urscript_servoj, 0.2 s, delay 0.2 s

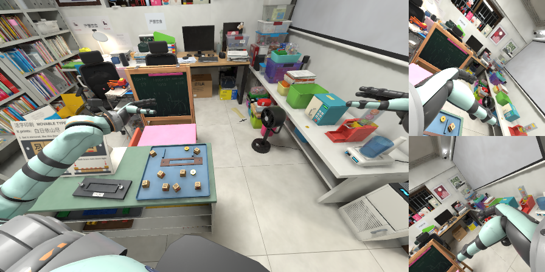R joints 34 56 0 129 63 -69 135, 511 -205 470, 51 85 -16, 86 -52 -3, 81, tips 13 -10 103, 18 89 104, 3 90 105. L joints -14 62 28 133 68 -39 121, 433 346 385, 61 -79 -8, -77 -61 16, 81, tips 13 10 103, 18 -89 104, 3 -89 105. Torso joints 289. Base. Camera 112 30 641, 66 26 -70, 35 -94 -3
servoj([0.6010, 0.9758, -0.0049, 2.2556, 1.0949, -1.2043, 2.3550]) # right
rq_move(0) # right
set_thumb([0.013, -0.010, 0.103]) # right
set_index([0.018, 0.089, 0.104]) # right
set_middle([0.003, 0.090, 0.105]) # right
servoj([-0.2454, 1.0780, 0.4839, 2.3239, 1.1789, -0.6753, 2.1100]) # left
rq_move(0) # left
set_thumb([0.013, 0.010, 0.103]) # left
set_index([0.018, -0.089, 0.104]) # left
set_middle([0.003, -0.089, 0.105]) # left
set_torso([0.289])
set_base([0.000, 0.000, 0.0000])

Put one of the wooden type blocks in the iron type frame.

servoj([0.6000, 0.9753, -0.0050, 2.2554, 1.0943, -1.2035, 2.3543]) # right
servoj([-0.1658, 1.0958, 0.4020, 2.2581, 1.2872, -0.7970, 1.7779]) # left
